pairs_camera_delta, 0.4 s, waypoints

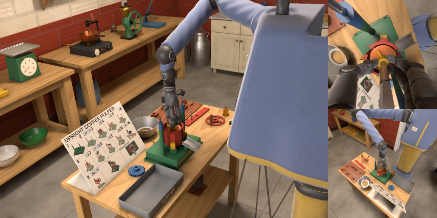R 43 64 1741, 8 88 47, 44 39 -81, 17, tips 0 -20 176, 15 19 178, -15 19 178. Base. Camera 1057, -6 -88 -47

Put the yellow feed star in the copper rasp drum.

position x=+1 y=+2 z=+1 rotation rx=+0.0 ry=+0.0 rz=+0.1 grip=-14 thumb thumb_x=+0 thumb_y=+3 thumb_z=-1 index index_x=+0 index_y=-2 index_z=-1 middle middle_x=+0 middle_y=-3 middle_z=-1 | base forward=+0 left=+0 turn_left=+0.0
